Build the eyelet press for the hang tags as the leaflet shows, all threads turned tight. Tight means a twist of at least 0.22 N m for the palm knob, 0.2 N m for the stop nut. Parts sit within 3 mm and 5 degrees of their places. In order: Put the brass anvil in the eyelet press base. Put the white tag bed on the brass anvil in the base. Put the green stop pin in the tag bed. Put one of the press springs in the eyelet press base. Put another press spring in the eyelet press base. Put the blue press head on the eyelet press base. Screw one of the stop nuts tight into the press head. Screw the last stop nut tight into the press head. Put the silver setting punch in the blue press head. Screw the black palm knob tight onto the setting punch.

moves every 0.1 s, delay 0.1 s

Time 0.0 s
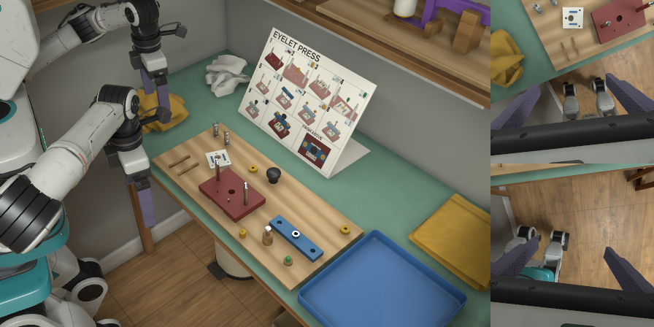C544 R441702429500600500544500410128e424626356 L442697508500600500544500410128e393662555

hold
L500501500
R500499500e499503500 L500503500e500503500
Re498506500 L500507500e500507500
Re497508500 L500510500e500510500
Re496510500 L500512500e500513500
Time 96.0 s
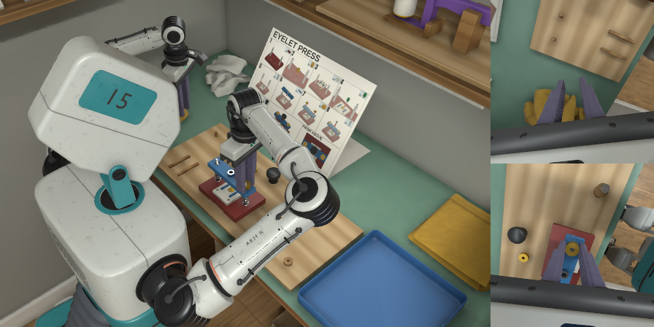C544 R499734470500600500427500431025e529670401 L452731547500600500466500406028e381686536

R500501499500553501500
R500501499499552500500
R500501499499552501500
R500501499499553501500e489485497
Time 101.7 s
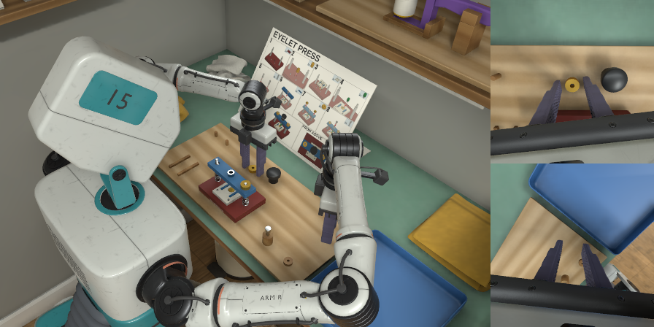C544 R547732429500600500467500406038e541681356 L504756508500600500576500435043e431684525

L500500500500500500460
L500500500500500500460
L500500500500500500460
L500500500500500500469
L500498500
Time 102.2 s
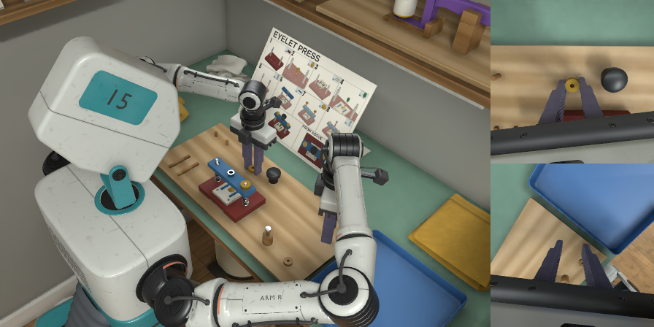C544 R547732429500600500467500406038e541681356 L504756508500600500576500435026e431684525

L499488500
L498476499500499500500
L494466496500496500500
L489461493500490500500e491478495
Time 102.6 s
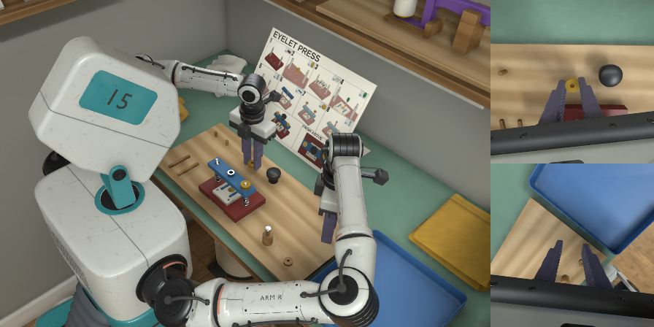C544 R547732429500600500467500406038e541681356 L503749507500600500577500436026e430682524

L484465490500477501500e487476495
L481472489499463501500e485478497
L478478487499457500500e482480498
R500500500 L477480486500456500500e480480497
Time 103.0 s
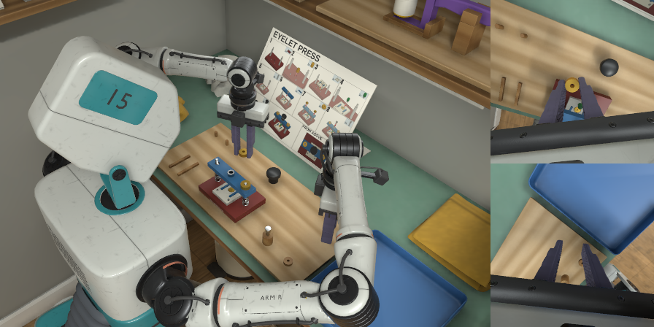C544 R547731429500600500467500406038e541681356 L496734503500600500596500472026e425673522

L476482485500456501500e480480496
L476482485499456501500e480480495
L475483486499457500500e479481494
L477486486500460500500e479483493
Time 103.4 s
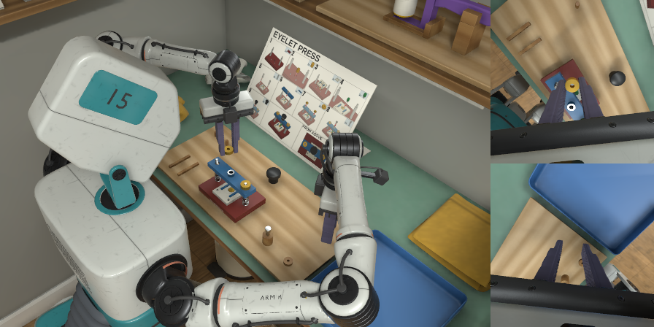C544 R547731429500600500467500406038e541681356 L486727496500600500593500537026e416664521

L483498489500472500500e486490496
L490509494500486501500
L495510498499495501500
L499506499
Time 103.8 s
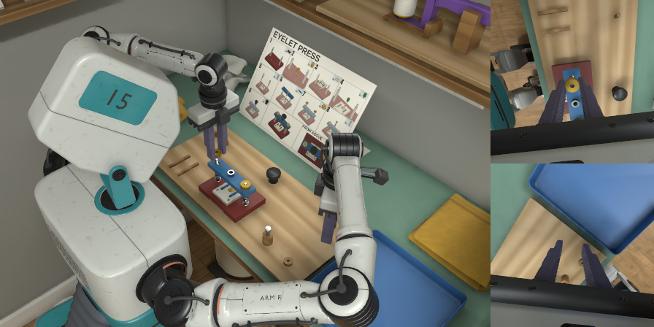C544 R547731429500600500467500406038e541681356 L479727492500600500575500567026e409659519

L500503500
hold
hold
L500500500
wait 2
L500503500
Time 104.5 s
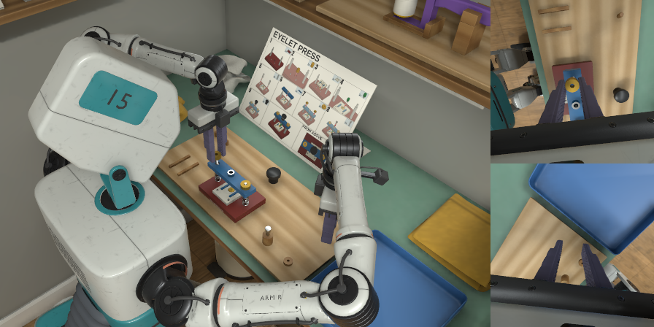C544 R547731429500600500467500406038e541681356 L479728492500600500574500567026e409660520

L500506501
L500507501
L500506500
L500503500501500499500
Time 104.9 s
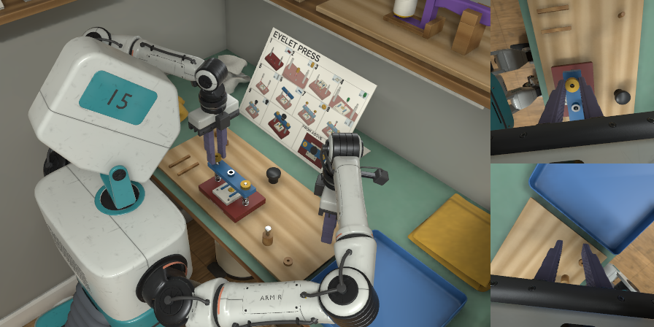C544 R547731429500600500467500406038e541681356 L479730493500600500574500567026e410660520

hold
L500499500500500500500
hold
L500501500
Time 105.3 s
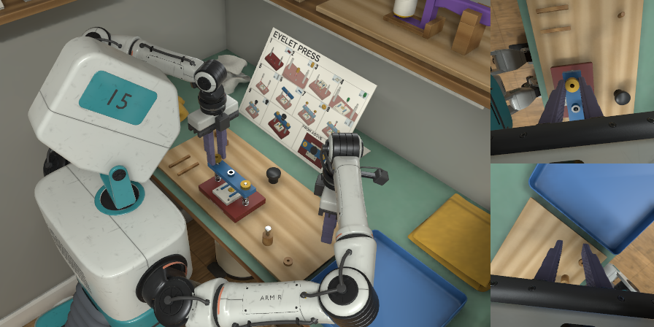C544 R547731429500600500467500406038e541681356 L479731493500600500574500567026e409661520

L500504500
L500506500500503500500
L500504500500522500500
L500501500500543500500e503510507
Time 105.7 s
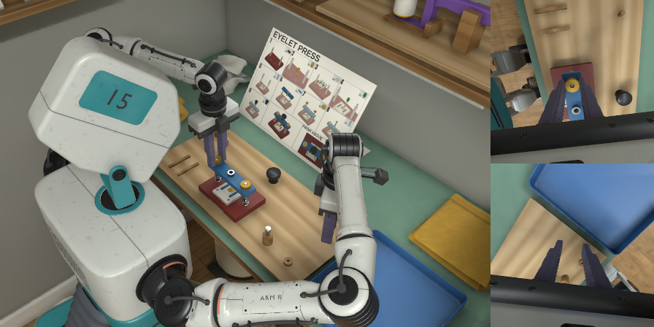C544 R547731429500600500467500406038e541681356 L479732493500600501578500562026e410661521

L500501500500552500500
L500501500500553500500
L500501500500553501500e504513507
L500501500500554501500
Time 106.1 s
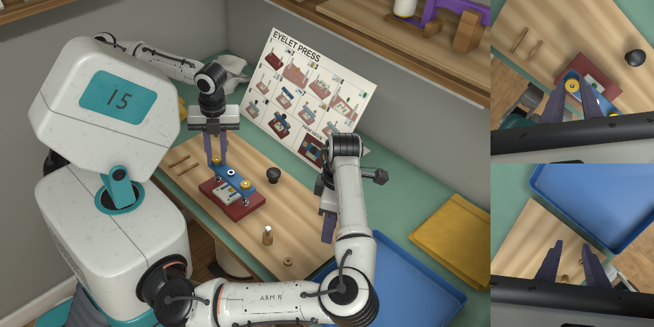C544 R547732429500600500467500406038e541681356 L479732493500600500600500491026e411667525

L500501500500554500500
L500501500500554500500e505512506
L500501500500554501500
L500501500500554500500
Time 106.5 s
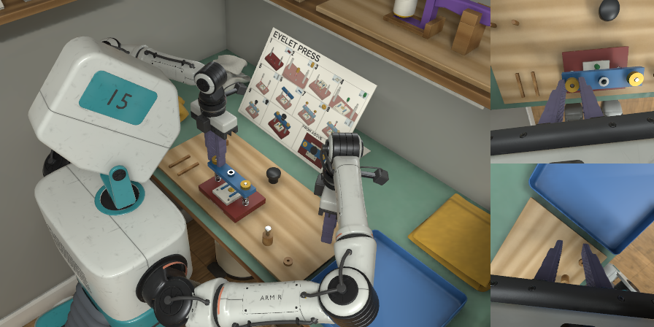C544 R547731429500600501467501406038e541681356 L479732493500600500562500421026e413672527

L500501500501553500500e505510503
L500501500501553500500
L500501500501554500500
L500501500501554500500e506509502
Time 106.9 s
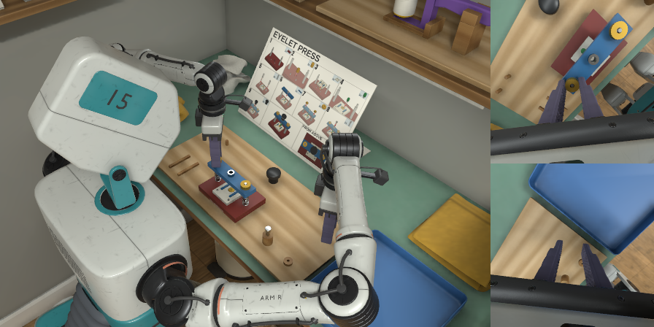C544 R547732429500600500467500406038e541681356 L479732493500600500486500401026e414677529

L500501499501554500500
L500500499501554500500
L500500499501554500500e504509502
L500500499500554500500
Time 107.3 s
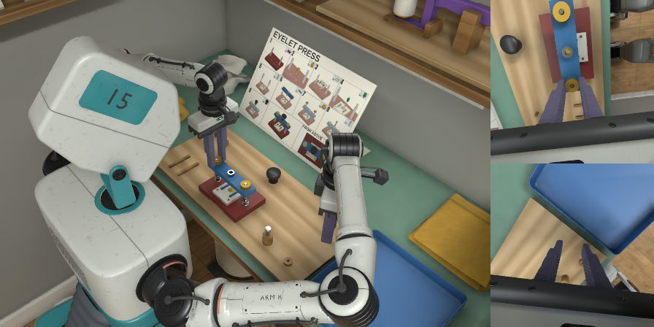C544 R547732429500600500467500406038e541681356 L479732493500600500419500442026e417682531

L500500499500554500500e500499500
L500500499500553500500e499496499
L500500499500553500500e501499499
L500500499500554500500e500499499
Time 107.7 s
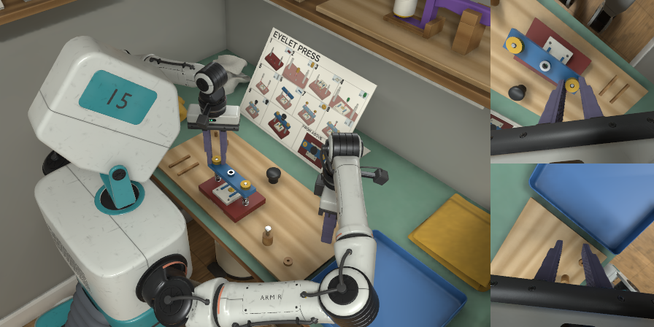C544 R547732429500600500467500406038e541681356 L479733493500600500402500518026e417683531

L500500499500554500500
L500500499501554500500e500499500
L500500499501554500500e499496499
L500500499500554500500
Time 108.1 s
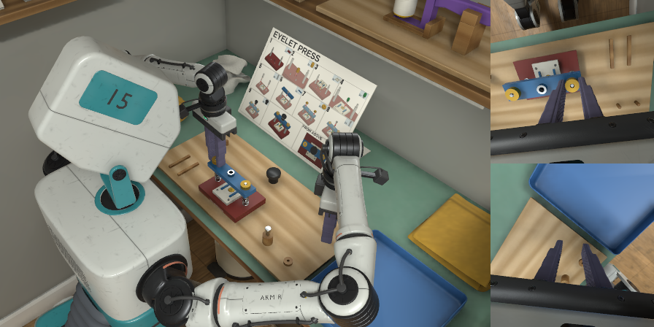C544 R547731429500600500467500406038e541681356 L479733493501600500446500584026e417683531

L500500499500554501500e505508501
L500500499500550501500
L500500500500531500500
L500500500500511500500
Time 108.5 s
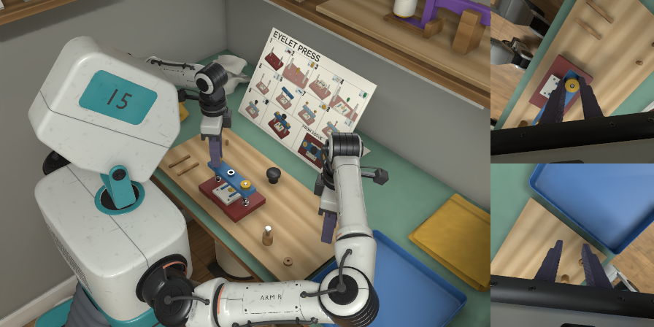C544 R547731429500600500467500406038e541681356 L479733493500600500517500599026e418686531

hold
hold
L500500500500500500510
L500500500500500500508
hold
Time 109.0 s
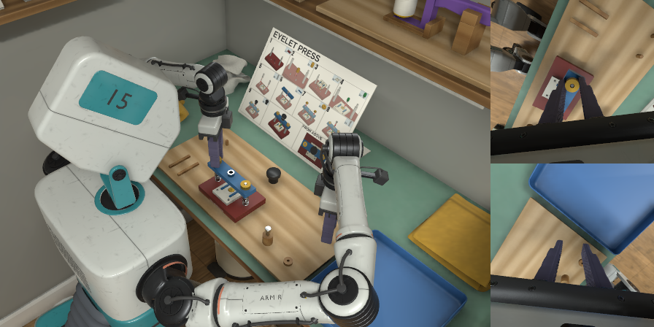C544 R547731429500600500467500406038e541681356 L479733493500600500521500598026e418686532

hold
L500500500500488500500
L500500500500467500500e497491498
L500500500500452500500
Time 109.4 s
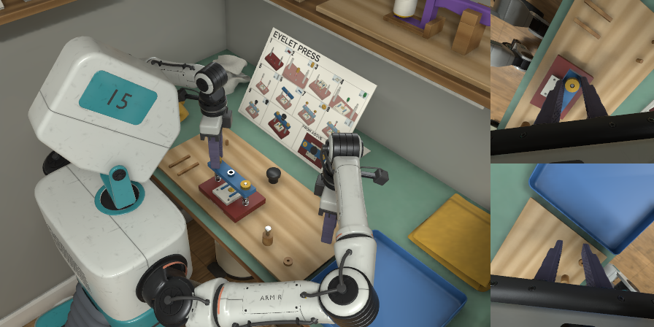C544 R547732429500600500467500406038e541681356 L479733493500600500507500600034e418686532

L500500500500447500500
L500500500500446500500e496489497
L500500500500446500500
L500499500500447500500
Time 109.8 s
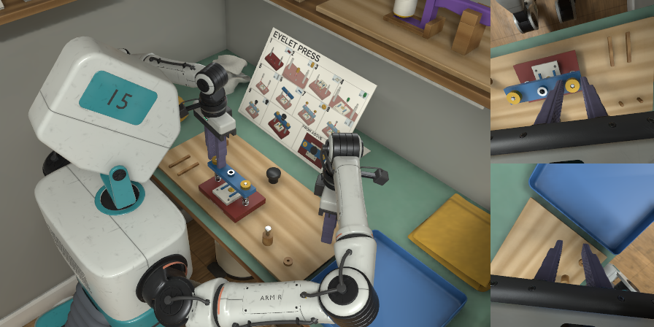C544 R547732429500600500467500406038e541681356 L479733493500600500434500575034e417682531

L500500500500447500500e495488497
L500500500500446500500
L500500499500446499500
L500500500500447499500e495488496
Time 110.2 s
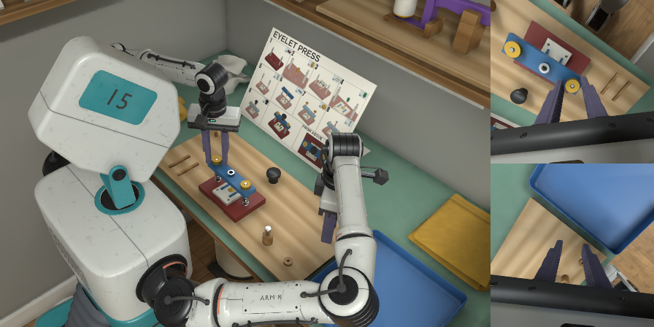C544 R547731429500600501467500406038e541681356 L479733493500600500400500504034e415677529

L500500500500447500500
L500500500500447500500e496487494
L500500500500446500500
L500499500500446500500
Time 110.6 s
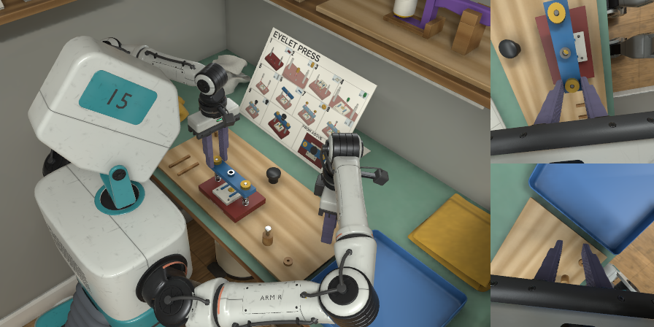C544 R547732429500600500467500406038e541681356 L479733493500600501428501431034e413672527

L500499500500447500500e495486493
L500500500499447499500
L500500500500447499500
L499500500500447500500e496487492
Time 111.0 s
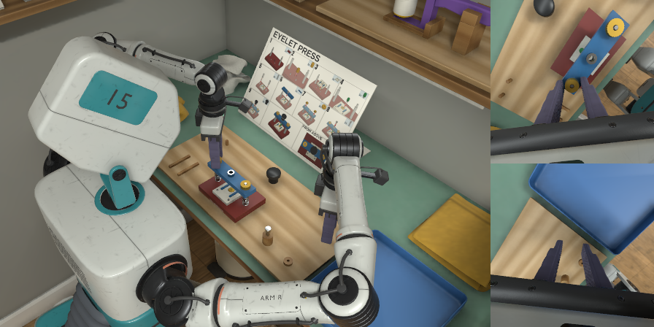C544 R547731429500600501467500406038e541681356 L479733493501600500500500400034e411666524

L500500500500446500500
L500500500499446500500e496485490
L500500500499447500500
L500500500500447499500
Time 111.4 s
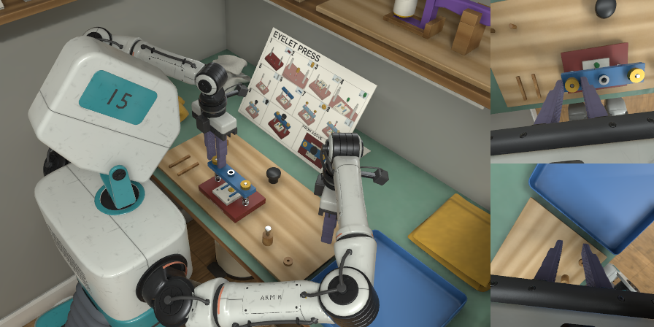C544 R547731429500600500467500406038e541681356 L479733493500600500572500431034e410661521

L500500500500447500500e496485486
L500500499500447500500
L501499500500446499500e498491491
L500500500500458499500
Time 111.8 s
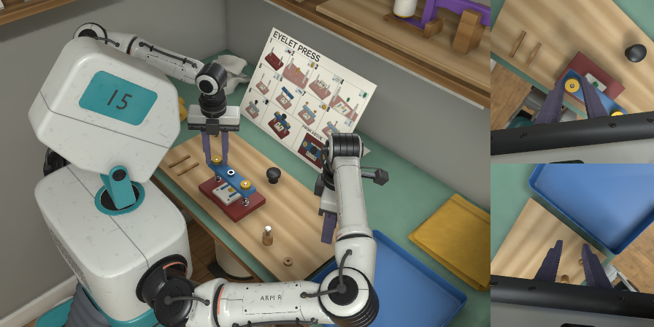C544 R547732429500600500467500406038e541681356 L479733493500600501600500504034e408654515

L500500501500480500500
L500500500
hold
hold
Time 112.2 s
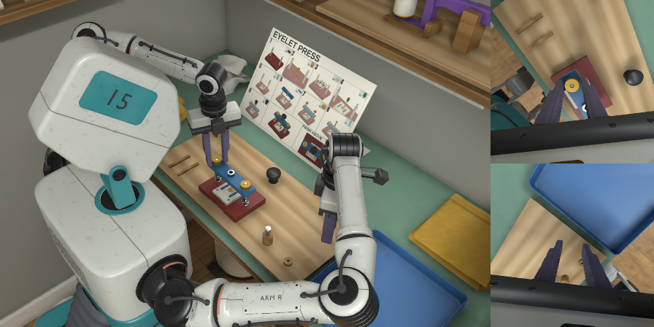C544 R547731429500600500467500406038e541681356 L479733493500600501595500531034e408653513

L500500500500500500466
hold
hold
hold
L500500500
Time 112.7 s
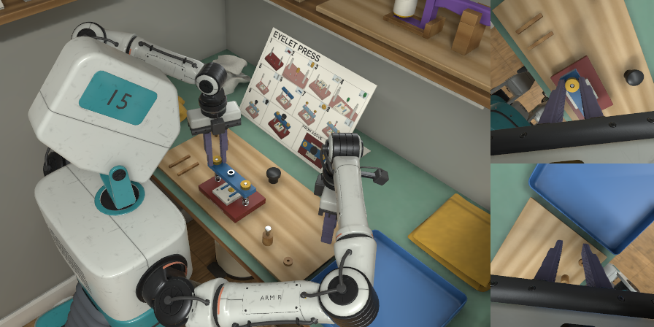C544 R547731429500600500467500406038e541681356 L479733493500600501595500531026e408653514

hold
L500500500500512500500
L500500500500534500500
L500500500500549500500
L500500500500553500500
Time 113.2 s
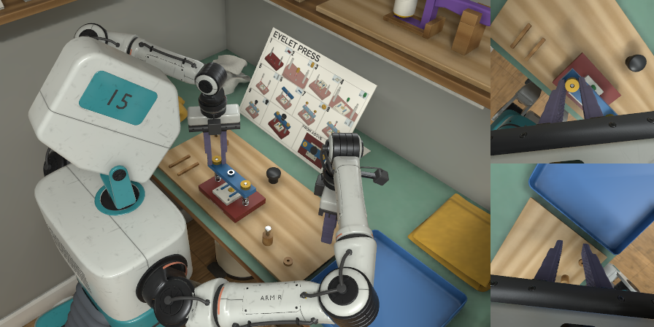C544 R547732429500600500467500406038e541681356 L479733493500600501600500499026e408655516

L500500500500553500500e503514512
L500500500500553501500
L500500500500553501500e504513509
L500500500500554500500
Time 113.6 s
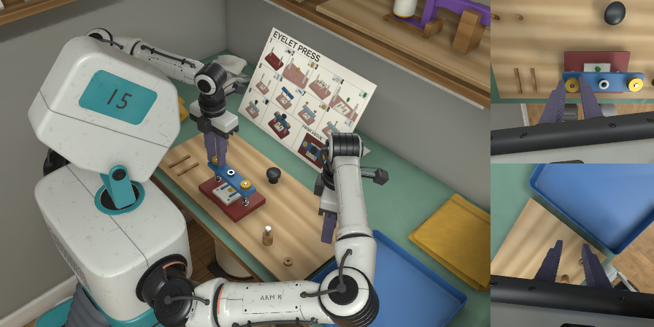C544 R547731429500600501467500406038e541681356 L479733493500600500569500427026e410662522

L500500500500554500500e504512507
L500500500500553501500
L500500499501553500500
L500500499501554500500e505512506
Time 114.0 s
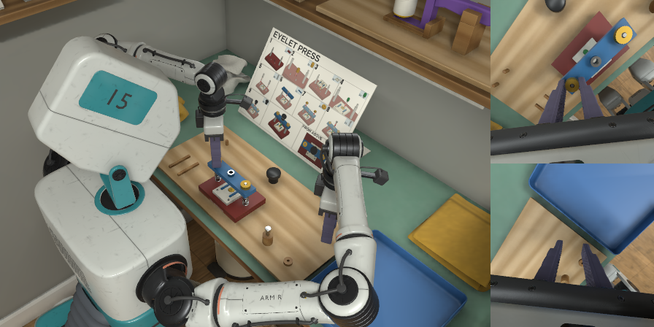C544 R547731429500600500467500406038e541681356 L479733493500600500495500400026e411668525

L500500499500554500500
L500500499500553500500e505510504
L500500499501553500500
L500500499501554500500
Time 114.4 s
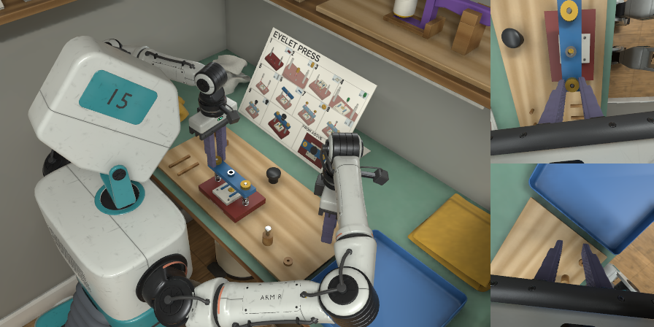C544 R547731429500600500467500406038e541681356 L479733493500600500425500434026e413673528

L500500499500554500500e504510503
L500500499500554500500
L500500499500553500500
L500500499500553501500e504509503
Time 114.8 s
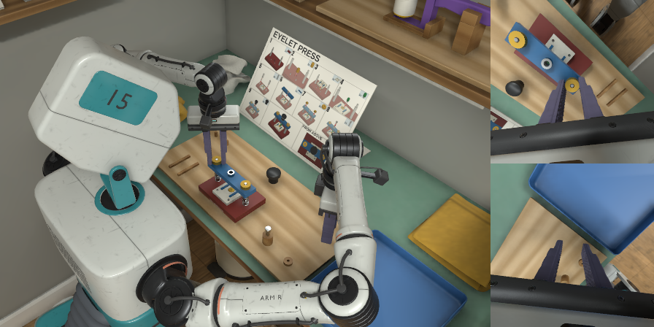C544 R547732429500600500467500406038e541681356 L479733493500600500400500509026e415678530

L500500499500554501500
L500500499500554500500
L500500499500554500500e504509502
L500500499500554501500e501499499
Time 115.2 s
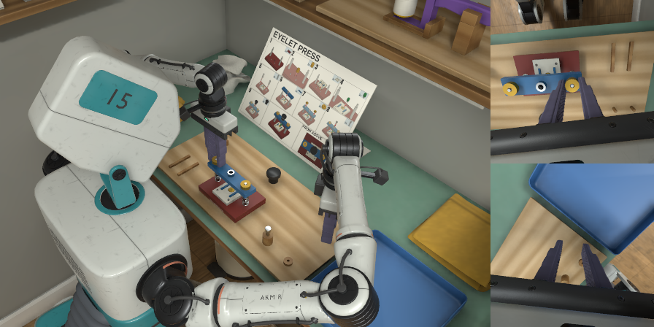C544 R547732429500600500467500406038e541681356 L479733493501600500438500578026e417683531

L500500499501553500500e500497499
L500500499501553500500
L500500500500542500500
L500500500500520501500
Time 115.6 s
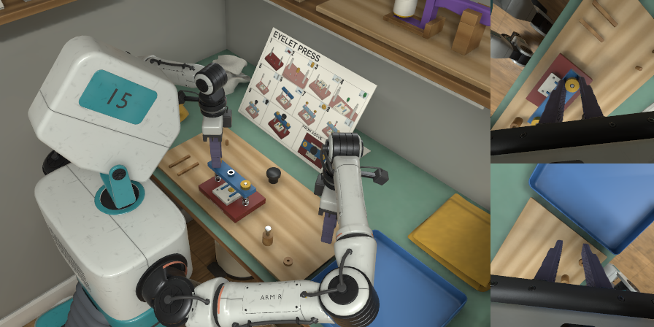C544 R547731429500600500467500406038e541681356 L479733493501600500511500599026e417684531

hold
L500500500500501500500
hold
hold
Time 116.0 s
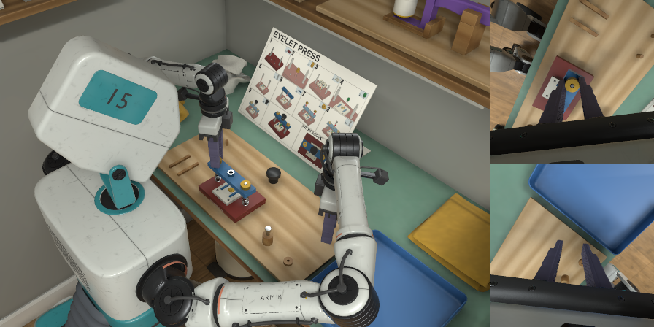C544 R547732429500600500467500406038e541681356 L479733493500600500521500598026e418686532

L500500500500499500510
L500500500500499500508e498496499
hold
hold
hold
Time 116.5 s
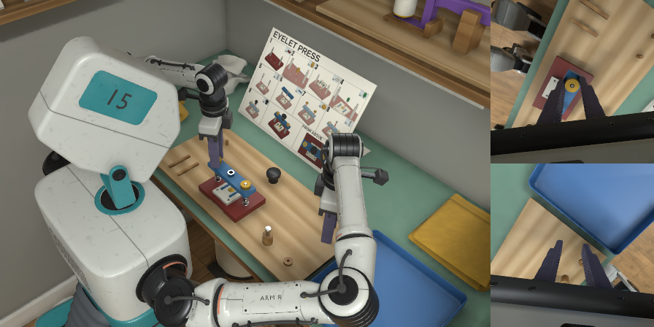C544 R547732429500600500467500406038e541681356 L479733493500600500520500598036e418685531

hold
L499500500500488500500
L499500500500467500500
L500500500500452500500e497491498
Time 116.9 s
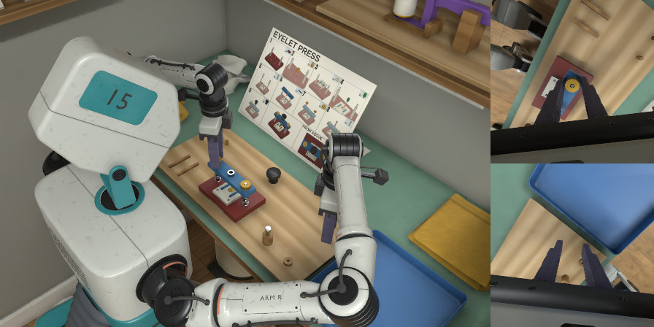C544 R547731429500600501467500406038e541681356 L479733493500600500514500599034e418685531

L500500500500447500500
L500500500500447500500e495488497
L500500500500447500500
L500499500500446499500
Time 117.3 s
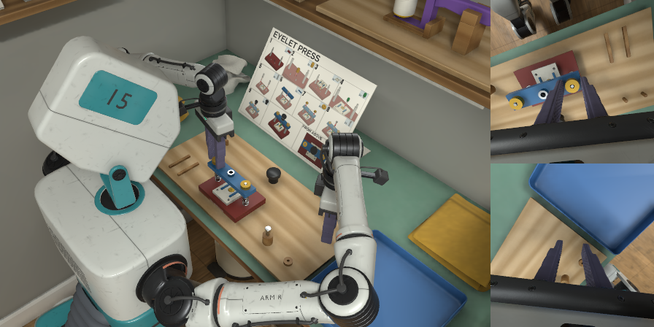C544 R547732429500600500467500406038e541681356 L479733493500600500442500582034e416680530

L500500500500446499500e496489496
L500500500500447500500
L501500499500447500500e497488495
L500500500500446500500
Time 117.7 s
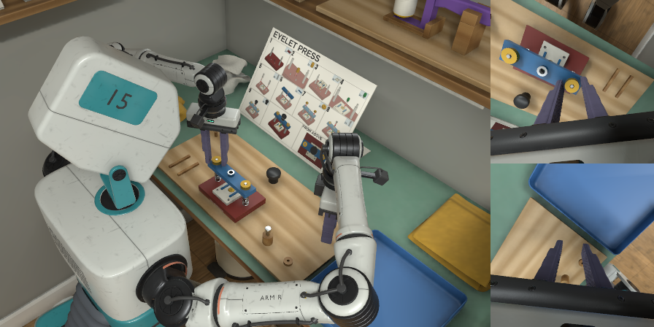C544 R547732429500600500467500406038e541681356 L479733493500600500401500515034e414676529

L500500500500446500500e495487495
L500500500500447500500
L500500499500447500500
L500500500500447500500e495487493
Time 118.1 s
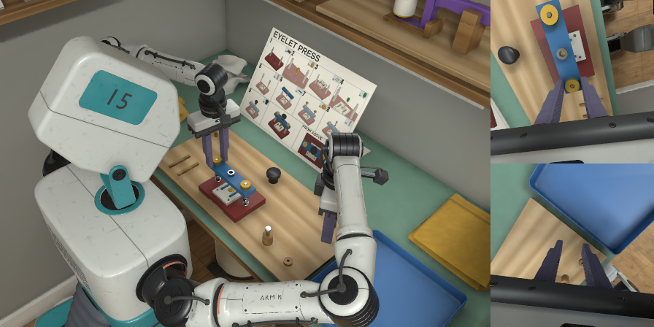C544 R547731429500600500467500406038e541681356 L479733493500600501421500439034e413671527

L500500500500447499500
L500499500500446499500e495487493
L500500500499446500500
L500500500499447500500e496486491
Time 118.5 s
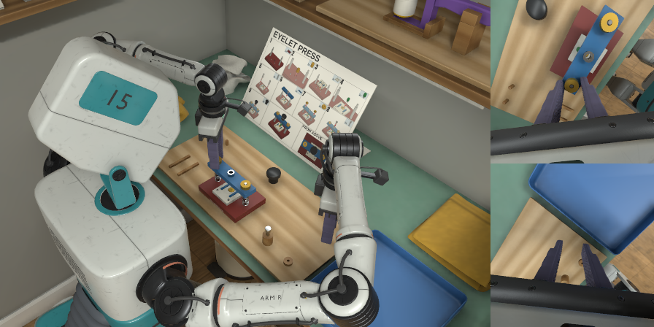C544 R547731429500600500467500406038e541681356 L479733493500600501490501401034e411665524

L500500500500447500500
L500499500500447500500e496485488
L500500500500447499500
L500500500500447499500
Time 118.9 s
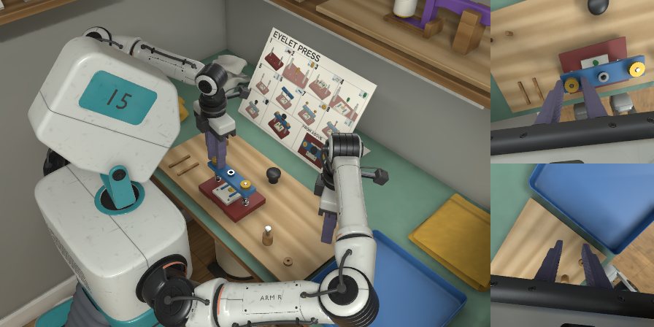C544 R547732429500600500467500406038e541681356 L479733493500600500564500424034e409659519

L500500500500446500500e498484486
L500500500500446500500e499489490
L500500500500447500500e499497498
L500500500499459500500e500503503
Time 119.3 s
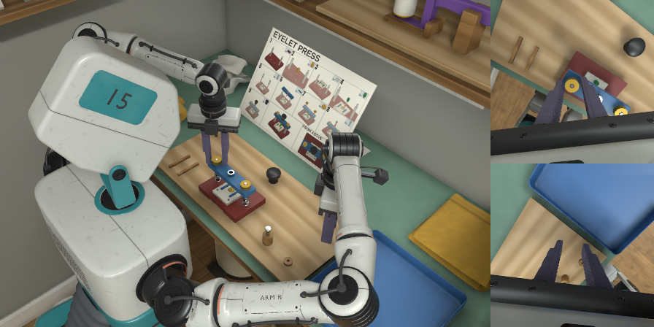C544 R547731429500600501467501406038e541681356 L479733493500600501600500494034e408654514

L500500500500480499500
L500500500
L500500500500500500500
hold
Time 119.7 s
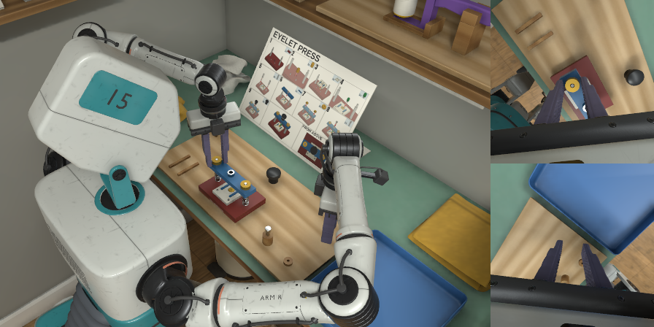C544 R547732429500600500467500406038e541681356 L479733493500600501595499531034e408654515

hold
L500500500500500500466
hold
hold
hold
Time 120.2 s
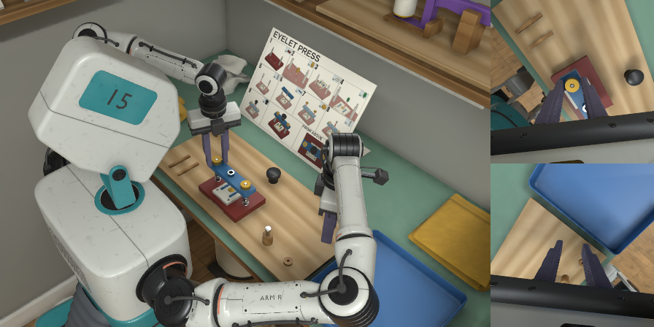C544 R547731429500600500467500406038e541681356 L479733493500600500595500531034e408654515

hold
hold
L500500500500512500500
L500500500500534500500
